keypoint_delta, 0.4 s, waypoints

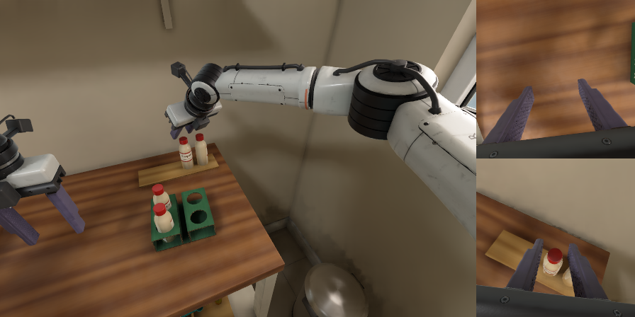R -171 342 563, -44 74 51, 75 0 66, 40. L -366 383 249, 0 100 0, 95 0 32, 71. Base. Camera 1351, 0 62 78, 100 0 0

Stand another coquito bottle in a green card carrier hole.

R501533499500499502500499502 L500500500496500498504500501 B500500500
